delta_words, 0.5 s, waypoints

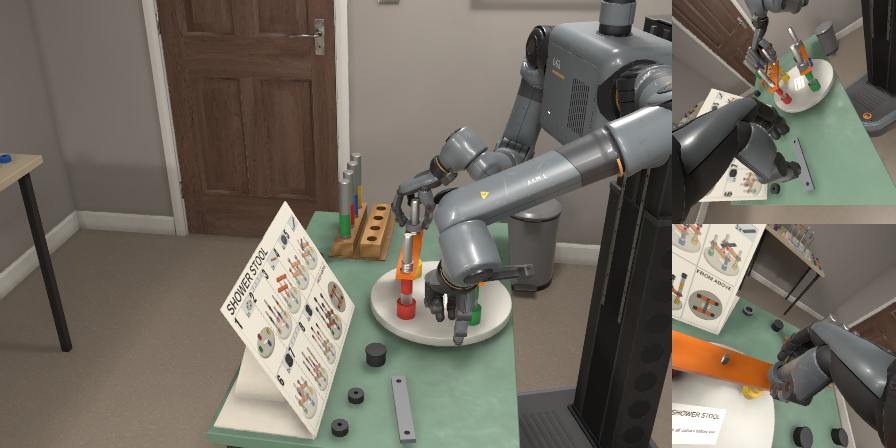R 161 742 1436, 0 100 -1, -89 0 46, 36, tips 15 19 124, 26 72 124, 6 72 125, -14 43 56. L 176 684 950, 0 100 0, 15 0 -99, 49, tips 17 -14 123, 27 -79 125, 6 -79 125, -13 -40 67. Base. Camera 916, -1 46 89, 100 3 0

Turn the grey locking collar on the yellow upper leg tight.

R right 2 tipaway 1 ccw 52 open 8t502497500i500505500m500505500r500498508 L right 0 open 1t500500500i500500500m500500500r500500500 B500500500
